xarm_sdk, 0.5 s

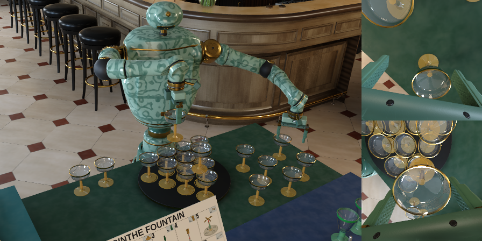R 493 -51 375, 0 0 -100, 100 1 0, 89. L 435 549 152, -3 1 -100, -52 -86 0, 110. Base. Camera 1902 -458 1136, -84 26 -47, 28 96 3
right.set_servo_cartesian([492.9, -51.3, 375.0, -180.0, 0.1, 90.4])
right.set_gripper_position(691)
left.set_servo_cartesian([435.0, 549.4, 151.8, 179.9, 1.7, -31.2])
left.set_gripper_position(850)
base.move(0.0, 0.0, 0.0)

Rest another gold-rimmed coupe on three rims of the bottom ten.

right.set_servo_cartesian([493.0, -51.1, 375.5, -180.0, 0.1, 90.3])
right.set_gripper_position(649)
left.set_servo_cartesian([435.0, 549.6, 151.7, 179.9, 1.7, -31.2])
base.move(5.4, 93.9, -10.5)
